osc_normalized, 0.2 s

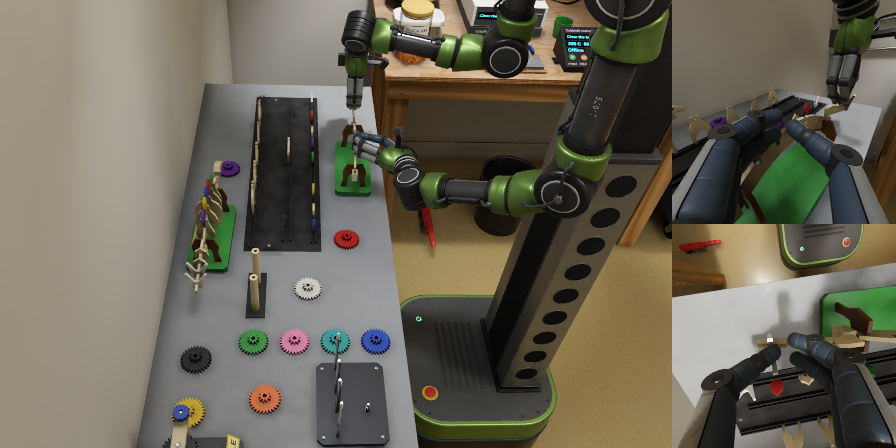R 401 -349 957, -1 10 -99, 5 99 10, 7, tips 0 -12 144, 12 12 146, -12 13 147. L 396 -148 988, 67 -74 -8, -74 -65 -17, 3, tips 0 11 146, 12 -10 147, -12 -10 147. Base. Camera 549 1067 1945, -6 -69 -72, -100 4 5

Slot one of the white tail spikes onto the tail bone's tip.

[0.000, 0.000, 0.010, 0.000, 0.000, 0.000, 0.77, 0.000, -0.021, 0.008, 0.000, 0.000, 0.000, 0.000, 0.000, 0.000, 0.000, 0.000, 0.000, 0.000, 0.000, 0.000, 0.97, 0.000, 0.000, 0.000, 0.000, 0.000, 0.000, 0.000, 0.000, 0.000, 0.000, 0.000, 0.000]
